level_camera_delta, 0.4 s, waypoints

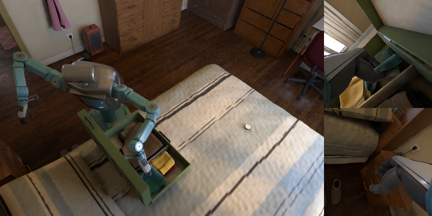R -881 1306 851, 1 100 6, -17 6 -98, 36, tips 15 21 124, 21 72 125, 4 72 125. L -12 1339 489, 4 100 -5, -66 6 75, 6, tips 15 -34 124, 21 -54 125, 4 -56 125. Base. Camera 1409, 6 79 61, 100 -7 0

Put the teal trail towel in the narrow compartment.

R500500500500500500501t500499501i500500500m500500500 L499502501501500500494t501493498i499501499m500499500
